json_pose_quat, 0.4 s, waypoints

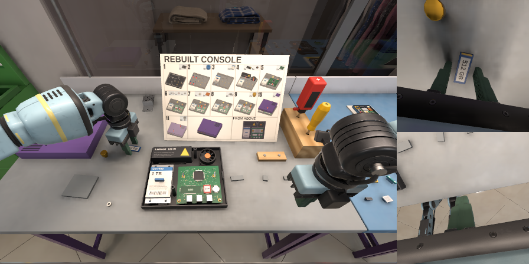R 323 -238 112, 0 0 -100, 2 -100 0, 0. L 557 241 13, 0 0 -100, 98 -19 0, 39. Base. Head 0 48. Camera 162 0 522, 68 0 -74, 0 -100 0
{"right": {"position": [0.323, -0.238, 0.112], "rotation": [0.001, 1.000, 0.012, 0.002], "gripper": 0.000}, "left": {"position": [0.557, 0.241, 0.013], "rotation": [0.000, -0.773, -0.634, 0.000], "gripper": 0.039}, "base": [0.000, 0.000, 0.000], "head": [0.001, 0.829]}

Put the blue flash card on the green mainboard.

{"right": {"gripper": 0.002}, "left": {"gripper": 0.010}}
